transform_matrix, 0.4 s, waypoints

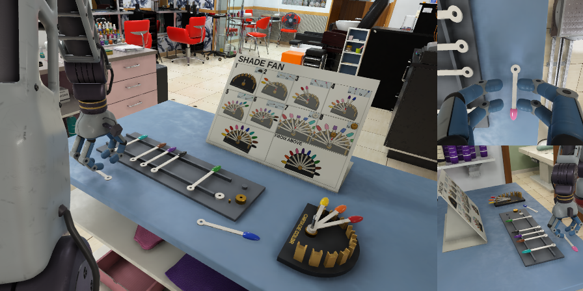R 646 352 25, 0 0 -100, -100 4 0, 20, tips 18 -18 130, 18 18 130, -18 18 130, -18 -19 131. Base. Camera 267 -215 437, 76 45 -48, 54 -84 6
matrix: -0.035 -0.999 0.003 0.646 -0.999 0.035 0.000 0.352 0.000 -0.003 -1.000 0.025; gripper: 0.020; thumb: 0.018 -0.018 0.130; index: 0.018 0.018 0.130; middle: -0.018 0.018 0.130; ring: -0.018 -0.019 0.131
base: 0.000 0.000 0.000

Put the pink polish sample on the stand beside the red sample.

matrix: -0.073 -0.997 0.002 0.638 -0.997 0.073 0.000 0.351 0.000 -0.002 -1.000 0.007; gripper: 0.016; thumb: 0.018 -0.016 0.130; index: 0.018 0.016 0.130; middle: -0.018 0.016 0.130; ring: -0.018 -0.017 0.131
